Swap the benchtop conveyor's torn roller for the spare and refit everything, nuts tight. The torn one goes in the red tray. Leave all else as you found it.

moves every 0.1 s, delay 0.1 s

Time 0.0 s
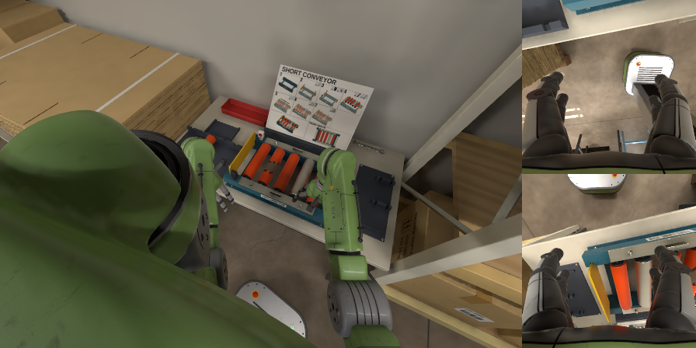C556 R545667327500600500421500561126t518426647i518574647m482574647r482426647e544621251 L453673343500600500579500439126t518574647i518426647m482426647r482574647e465628269

R500499499 L500499499
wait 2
Le499514502
Lt500499500i500501500m500501500r500499500
R501499497500497500500t500506500i500494500m500494500r500506500 L503499499t500494500i500506500m500506500r500494500
R502499495500492500500t500512500i500489500m500489500r500511500 L507498499t500488500i500512500m500512500r500488500
R505497490500483500500t500511500i500489500m500489500r500511500 L515496500500501500500t500489500i500512500m500512500r500489500
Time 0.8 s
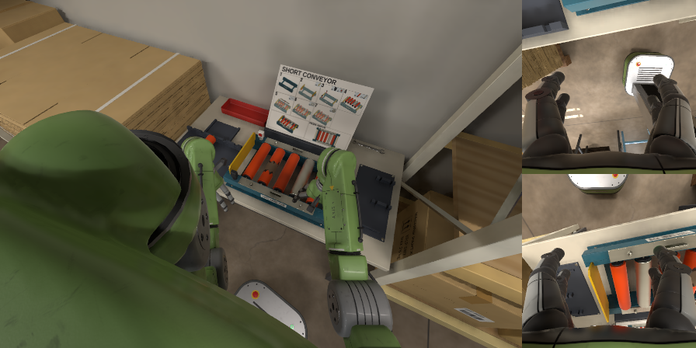C556 R545667327500600500419500559124t518430647i518570647m482570647r482430647e544621251 L454673343500600500579500439124t518570647i518430647m482430647r482570647e465629269

R508496485500472500500t500509499i500490499m500490499r500510499 L524494501500502500500t500491500i500511500m500511500r500489500
R511495482500463500500t500506500i500489500m500489500r500511500 L532492501500503500500t500494500i500511500m500511500r500489500
R512494479500457500500t500505500i500489500m500489500r500511500 L537491501501503500500t500495500i500511500m500511500r500489500
R513494478500453500500t500505500i500488500m500488500r500512500 L539491500500503499500t500495500i500511500m500511500r500489500
R513494478500452500500t500507500i500489500m500489500r500511500 L540490499500503499500t500493500i500511500m500511500r500489500
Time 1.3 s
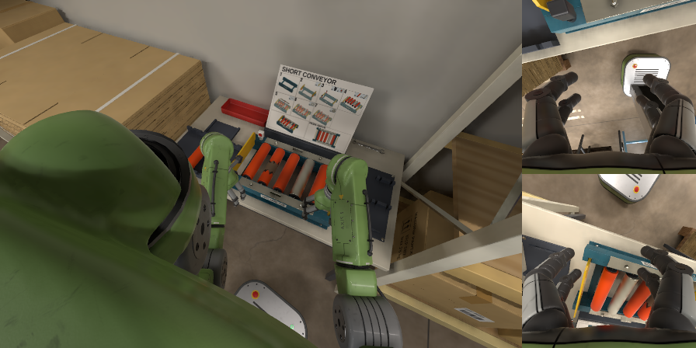C556 R550665319500600500400500503093t518444647i518552647m482552647r482448647e545619244 L469670344499600500577501436092t518556647i518449647m482449647r482552647e465626269

R513494478500452500500t500508500i500489500m500489500r500511500 L540489497500503499500t500492500i500511500m500511500r500489500
R513493477500451500500t500508500i500488500m500488500r500512500 L541490494500504499500t500491500i500512500m500512500r500489500
R513493477499450499500t500509500i500488500m500488500r500512500 L540490491500504499500t500491500i500512500m500512500r500488500
R513493477499451499500t500509500i500488500m500488500r500512500 L539489490500503499500t500491500i500512500m500512500r500488500
R500499499500499500500t500509500i500488500m500488500r500512500 L499500499500500500500t500492500i500512500m500512500r500488500
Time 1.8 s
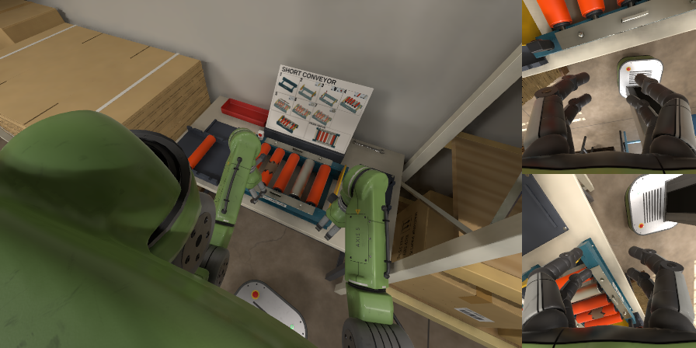C556 R555662310499600501422500437062t518456647i518534647m482535647r482466647e546616235 L486666343499600500573500432061t518543647i518466647m482466647r482535647e465622272

Rt500511500i500488500m500488500r500512500 Lt500489500i500513500m500513500r500487500
Rt500512500i500488500m500488500r500512500 Lt500488500i500512500m500512500r500488500
Rt500512500i500494500m500494500r500506500 Lt500487500i500506500m500506500r500494500
Rt500512500i500495500m500495500r500505500 L500499498t500487500i500504500m500504500r500495500
Rt500504499i500497499m500497499r500503499 Lt500497499i500506498m500506498r500494498
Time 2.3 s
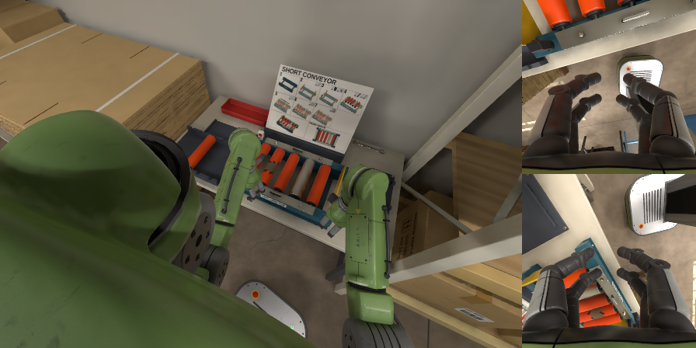C556 R555662309499600501423500436030t518474647i518519647m482519647r482481647e546616234 L486666343499600500573500432029t518525647i518481647m482481647r482519647e465622271

Rt500507497i500486495m500486495r500514495 Lt500489496i500519493m500519493r500481493
Rt500503500i500499500m500499500r500501500 Lt500496500i500501500m500501500r500499500
Lt500491498i500508497m500508497r500492497
Rt500502501 Lt500501502i500491503m500491503r500509503
R500499499500499500500t500505498i500493497m500493497r500507497 L500500498i500493502m500493502
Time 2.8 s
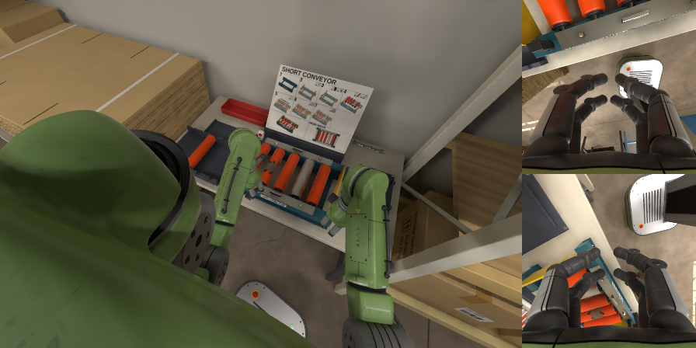C556 R555662309499600501423500436018t518481646i518514646m482514646r482486646e546616234 L486666343499600500573501432010t518516646i518490644m482490645r482510645e465622271

R500499498500497500500t500502500i500501500m500501500r500499500 L502499497
R500499499500500500500 L500499499
R500500499
L499500499
hold
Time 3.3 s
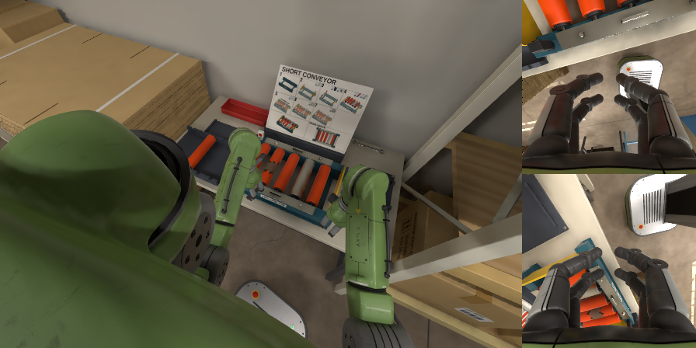C556 R555662309500600500423500436017t518483646i518516646m482516646r482484646e546616234 L486666343499600500573501432018t518517647i518484646m482484646r482517646e465622271

hold
hold
R500499498500498500500 L500500501
R501499497500496500500 L501500504
R502499495500492500500 L501501509
R503498493500487500500 L501502514
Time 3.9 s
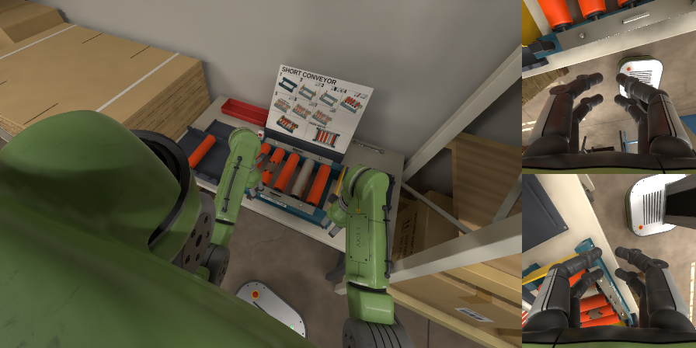C556 R556662309500600500425500434018t518483646i518517646m482517646r482483646e546616234 L486666344499600500573500432018t518517647i518484646m482484646r482517646e465622273

R504498491500483500500 L502503519
R505498491500482500500 L502503521
R505498491500482500500 L504503521
R505498491500481500500 L506502519
R504498491500481500500 L512501515
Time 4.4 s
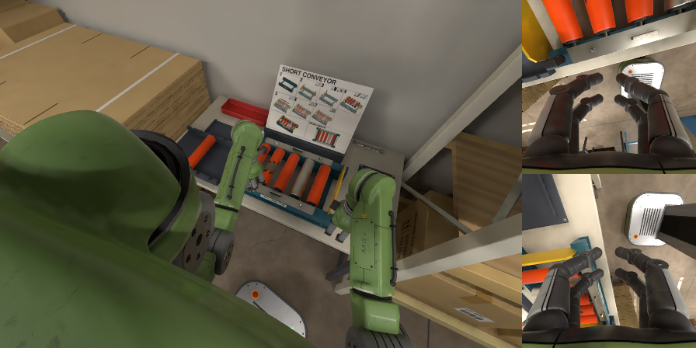C556 R558661305499600500446500416018t518483646i518517646m482517646r482483646e546614231 L487668354499600499573500432018t518517647i518484646m482483646r482517646e468623282

R504498490500481500500e500500493 L518500511501501500500
R505497490500481500500e500501493 L526497506
R505498490500481500500e500501494 L532496501501502500500
R505497490500481500500e500501494 L534494497501502499500
R505498490500481500500e500502494 L533495493500502499500
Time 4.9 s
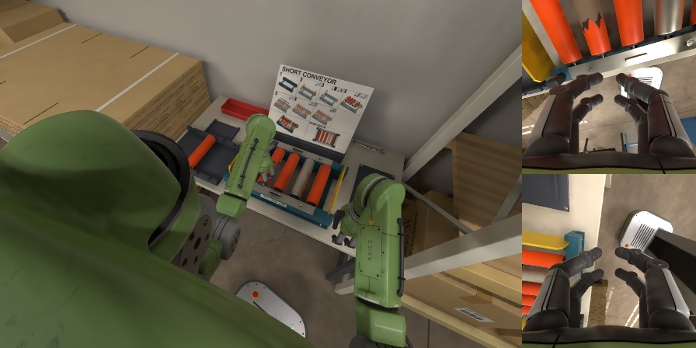C556 R560660301499600500478500402018t518483646i518517646m482517646r482483646e546614227 L498668359499600500572501431018t518517647i518484646m482483646r482517646e472621289

R505498491500481500500e500502494 L531494487500502499500
R505498491500481500500e500503495 L528494482
R504498490500481500500e500503495 L526493477500502499500
R504498490500481499500e500502494 L525492474500502499500e503500491
R505498490500481499500e500501497 L524492472500502500500e502499490
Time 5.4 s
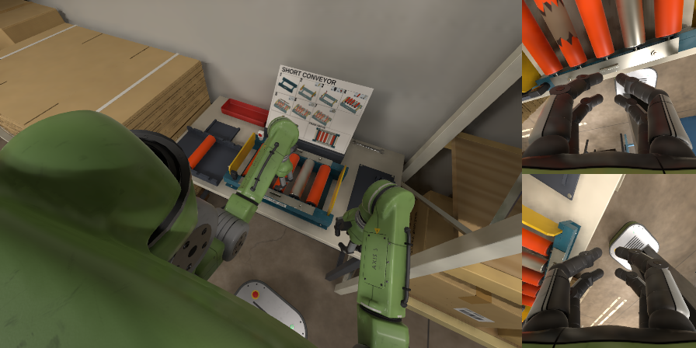C556 R562660297499600500513500401018t518483646i518517646m482517646r482483646e546615223 L514665352500600500570500428018t518517647i518483646m482483646r482517646e475620288

R505498490500481500500 L522493472500502500500
R505497491500481500500 L517493473
R504498491500481500500 L511494474499502499500
R504498491500481500500e499502495 L505493474
R504498491500481500500e500505496 L500493475
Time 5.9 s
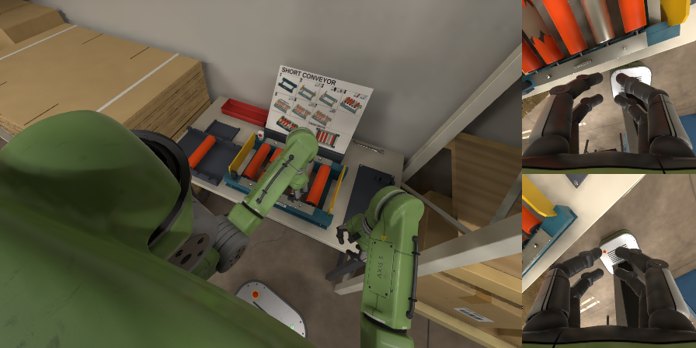C556 R565659292499600500545500411018t518483646i518517646m482517646r482483646e545615220 L523662339500600501567501426018t518517647i518483646m482483646r482517646e474619282

R504498491500481500500e500504496 L497494475500501500500
R504497491500482500500e499501495 L497494475500502500500
R504498491500483500500 L497495477
R504498493500485500500 L498495480499501500500
R502499495500489499500e500501498 L498497485
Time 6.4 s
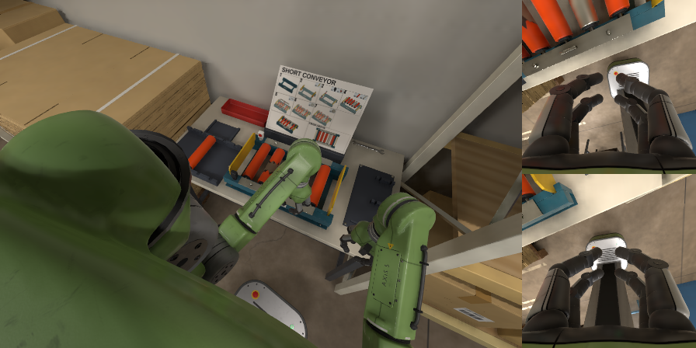C556 R567658288499600500572501431018t518483646i518517646m482517646r482483646e545616217 L523659327500600501565501424018t518517647i518483646m482483646r482517646e469617275

R501500496500494499500e500503499 L498498491
R500499498500497500500e500502500 L499499496
hold
hold
L499499499
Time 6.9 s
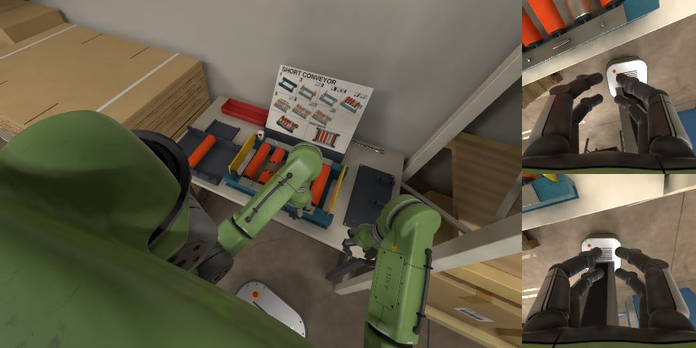C556 R568657287499600500580501439018t518483646i518517646m482517646r482483646e545616217 L523658322500600500565500424018t518517647i518483646m482483646r482517646e467615273

hold
hold
hold
L499500498
R499499498
hold
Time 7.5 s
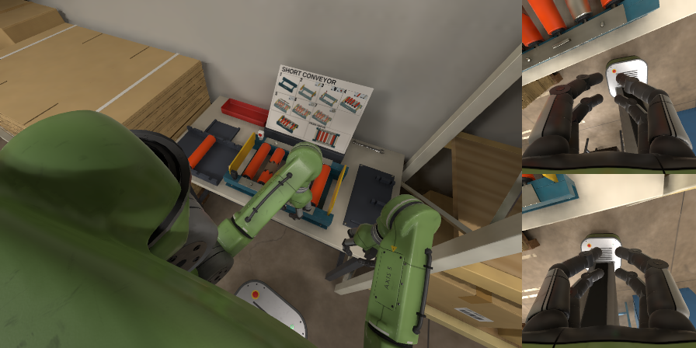C556 R568657287499600500579500439018t518483646i518517646m482517646r482483646e545616217 L522657322500600500565500424018t518517647i518483646m482483646r482517646e467615273

hold
hold
B502503502
B508512509
B516525519
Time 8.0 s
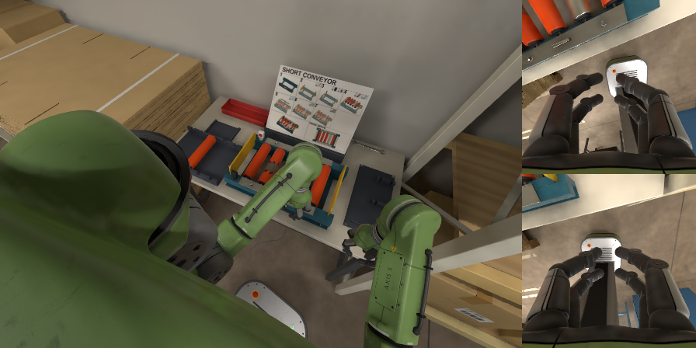C556 R568657287499600500579501439018t518483646i518517646m482517646r482483646e545616217 L522657322500600500565500424018t518517647i518484646m482483646r482517646e466615273

B524537528
B529546535
B532551539
B532551538
B530547535
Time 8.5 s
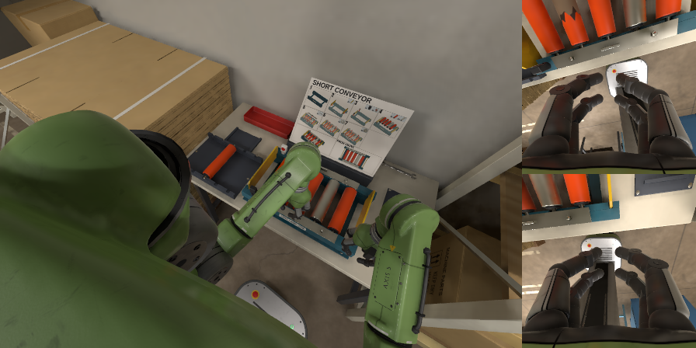C556 R568657287500600500579500439018t518483646i518517646m482517646r482483646e545616212 L522658322500600500565500424018t518517647i518483646m482483646r482517646e468615269

B525539530
B517527521
B509513511
hold
hold
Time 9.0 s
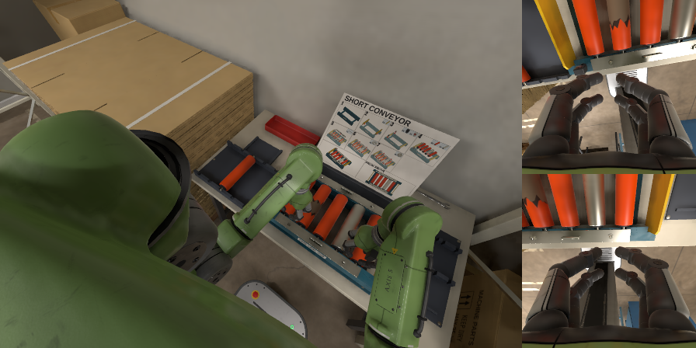C556 R569657285500600500579500439018t518483646i518517646m482517646r482483646e546616213 L523658320501600500565499424018t518517647i518483646m482483646r482517646e468615270

hold
L499500501
hold
hold
hold
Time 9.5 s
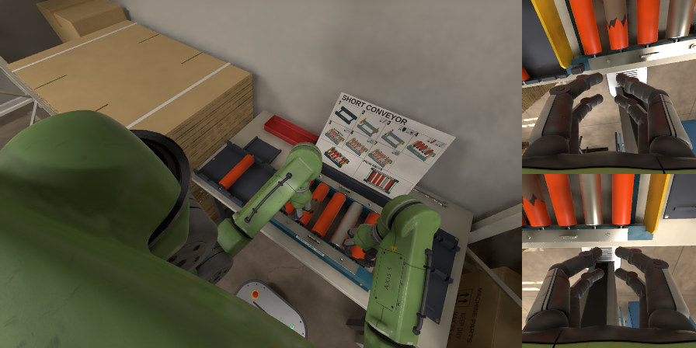C556 R568657287499600500579501439018t518483646i518517646m482517646r482483646e545616217 L522657322500600500565500424018t518517647i518483646m482483646r482517646e466615273

hold
hold
hold
R500501499 L500501499
R500506500e500506500 L499506500e500506500
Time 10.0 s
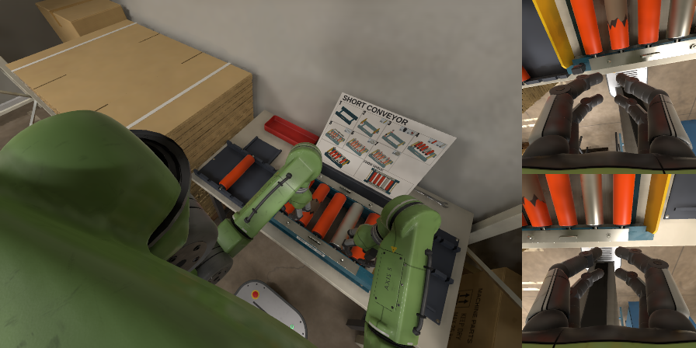C556 R568657287499600500579501439018t518483646i518517646m482517646r482483646e545616217 L522657322500600500565500424018t518517647i518483646m482483646r482517646e466615273

R499514500e500514500 L499514500e500514500
R499522500e500521500 L499522500e500521500
R499527499e500525500 L500527499e500525500
R500526499e500526500 L500526499e500525500
R500524499e500525500 L500523499e500524500
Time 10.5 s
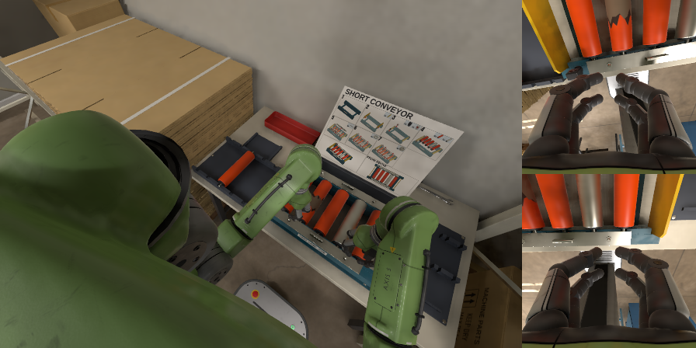C556 R568659287500600500579500439018t518483646i518517646m482517646r482483646e545615216 L522659322500600500565500424018t518517647i518483646m482483646r482517646e466615273

R499521499e500523500 L499521499e500523500
R499517499e500519500 L499517499e500520500
R499509499e500512501 L499509499e501512501
hold
hold
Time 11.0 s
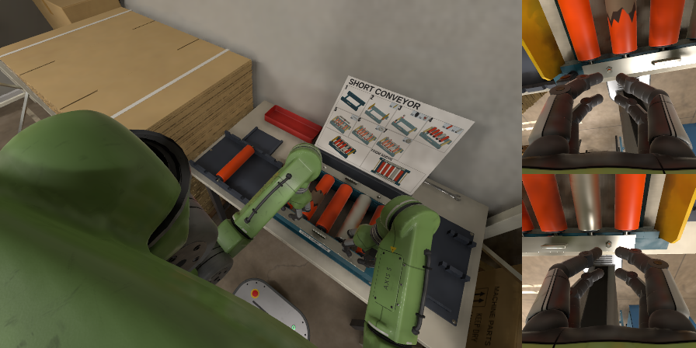C556 R568658287499600500579500439018t518483646i518517646m482517646r482483646e545616216 L522658322500600500565500424018t518517647i518483646m482483646r482517646e466616273

L500500499
hold
hold
R499504499 L499504499
R498510498 L498510498
R497520496 L496520497
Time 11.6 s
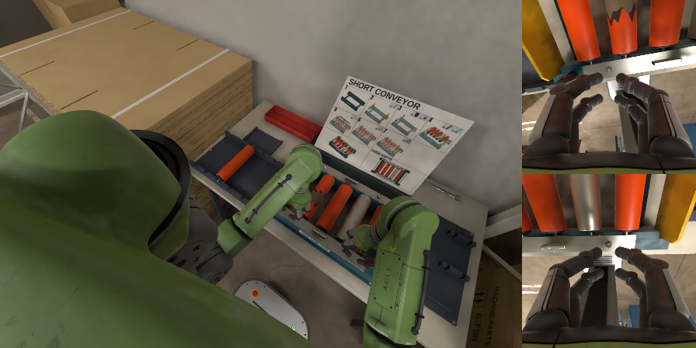C556 R568659287499600500579500439018t518483646i518517646m482517646r482483646e545617216 L522659322500600500565500424018t518517647i518483646m482483646r482517646e466616273

R496528495 L496528496
R496529495 L496530495
R497524496 L497525496500501500500
R498516497 L498516498
R499509498 L499508499
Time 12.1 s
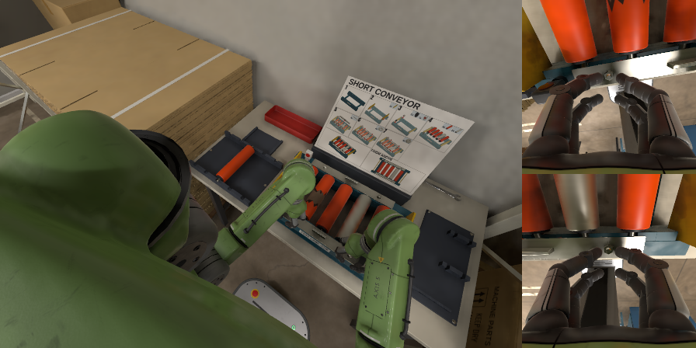C556 R567672285499600500579500439018t518483646i518517646m482517646r482483646e544624213 L521672320500600500565500424018t518517647i518483646m482483646r482517646e464622271

R499503499 L499503499
hold
hold
R498500508 L500501508
R499501513 L502501513
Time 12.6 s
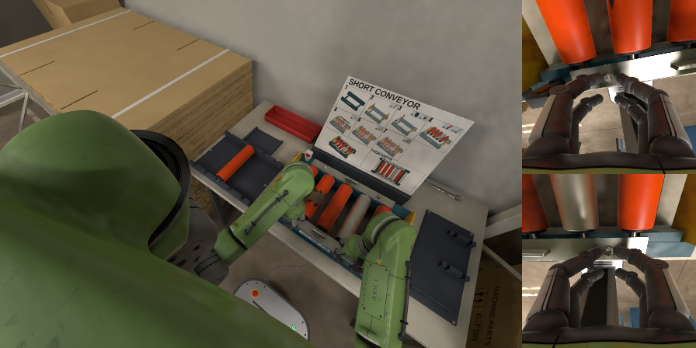C556 R566673285499600500579500439018t518483646i518517646m482517646r482483646e544625213 L521673321500600500565500424018t518517647i518483646m482483646r482517646e463623270

R509501504 L510501501
R518501489 L515501485e501503501
R509500479 L504501477
R492500478 L488501480t500501500
R476501491 L476502496
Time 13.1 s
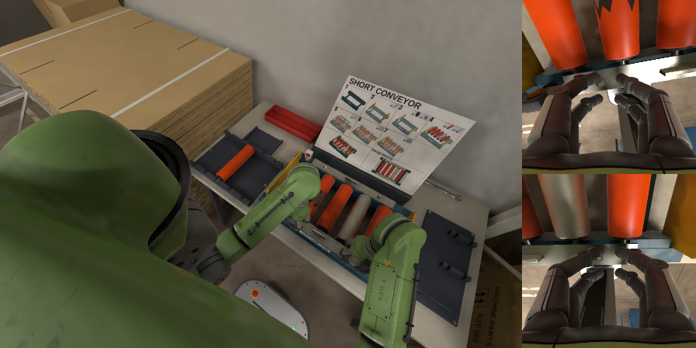C556 R570672283500600501579501439021t520480647i518516646m482517646r482483646e543624212 L523673318500600501565500424025t518517647i518476648m482483646r482517646e464623270

R471504505t498503500 L475502512i500509498
R487501519 L491501521i500505499
R507500521 L511500519i500501500
R524500509500500500500 L524501503i500499501
R533501497i500496500 L526502489t502494499
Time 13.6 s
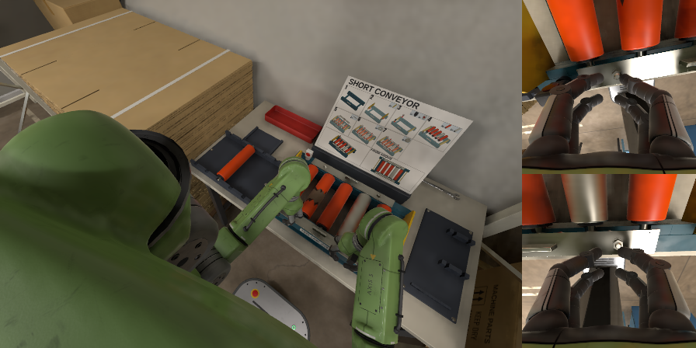C555 R564673288499600499579500438020t518483647i518520647m482517646r482483646e546625217 L521673325501600500564500423022t518522648i518485646m482483646r482517646e466623274

R517503486 L511503481
R495500480i500499500 L490501481t500499500
R476501490t500503499 L475501495
R470501503t499506498 L472502509t499500500i500506499
R485501515t499504499 L489501518i500504499e510505508
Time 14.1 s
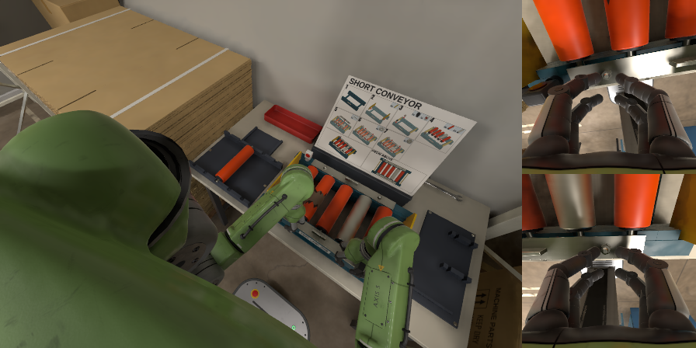C556 R564673282500600500579500439018t519483647i518516647m482517646r482483646e542624209 L518673318500600500564500424018t518516647i518483647m482483646r482517646e461622267

R506500521t500501500 L510501519e517504516
R523500510t500499500 L524501505t501498499i500499500e513501513
R529501498 L525502491e504499504
R513503484 L508502482t501497499
R492500479 L488500481
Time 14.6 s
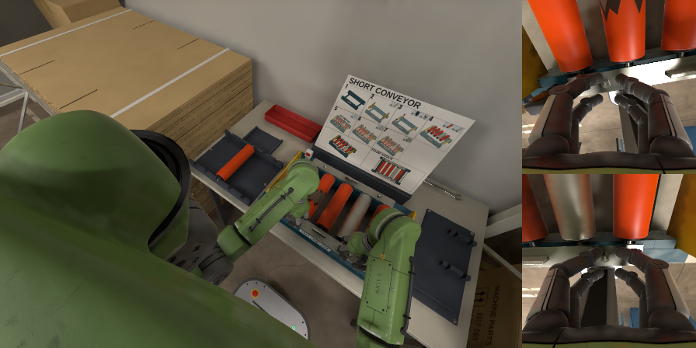C556 R570673285499600500579500439017t518483646i518515646m482517646r482483646e544624214 L524673320500600500564500424017t518516646i518483646m482483646r482517646e465623272

R477500489 L476501493
R474501501 L476501507i500504500
R489500515t499503500i500501500 L493500517i500503500
R508500521t500501500 L513501518t500501500i500501500
R522500510 L524501505
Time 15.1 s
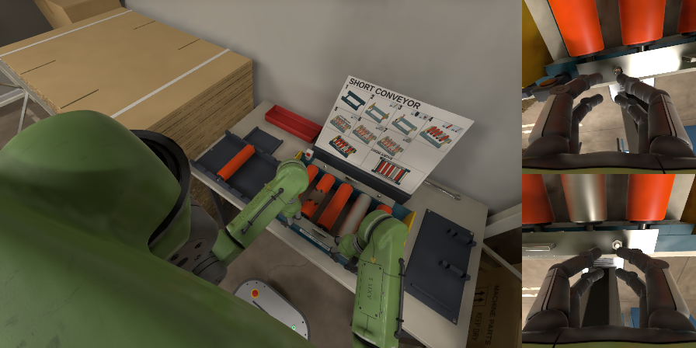C556 R564673287500600500579500439020t518483646i518520647m482517646r482483646e545625215 L519673324500600500564500423021t518520647i518484646m482483646r482517646e464623271

R526501496i500494499 L522502491t501495499i500499500
R510501483 L505501481
R491500479 L487500480i500499501
R477500489e495499487 L476501494e488504489
R475501502i500501500 L477501508
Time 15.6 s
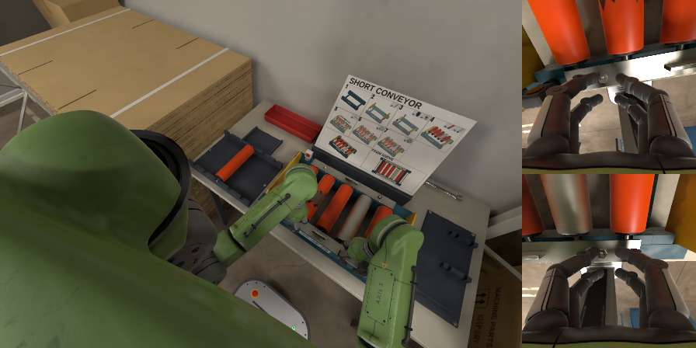C556 R567672281500600500579501439021t520479647i518516646m482517646r482483646e542624210 L520672317500600500565500424022t519516646i518479647m482483646r482517646e462622268

R490500516t499503499 L494501518i500503500
R509500521t499501500 L513501518t500501500i500501500
R522500510t500500501 L523501505
R525501496t500499500i500494499 L523502491t501496499i500499500
R510501483 L506501481
